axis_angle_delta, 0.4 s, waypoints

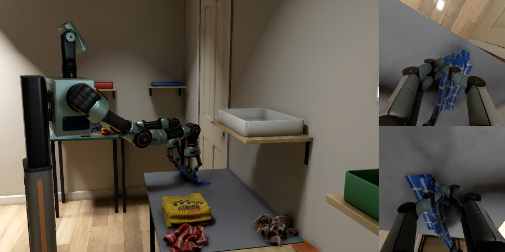R 647 -106 842, 4 2 -100, -99 14 -4, 0, tips 0 -9 145, 12 4 147, -12 2 147. L 646 114 841, 4 -3 -100, 99 13 4, 0, tips 0 9 146, 12 -2 145, -12 -2 147. Base. Camera -197 -1638 1413, 47 87 -18, 88 -47 1

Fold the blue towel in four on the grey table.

right position: 1.8 0.1 4.3; rotation: 0.68 -0.73 0.05 1.0; thumb: 0.0 2.5 -1.5; index: 0.0 -1.9 -1.1; middle: 0.0 -2.1 -1.3
left position: 1.8 -0.1 4.3; rotation: -0.31 -0.95 0.01 1.0; thumb: 0.0 -2.6 -1.5; index: 0.0 1.7 -1.0; middle: 0.0 2.1 -1.2
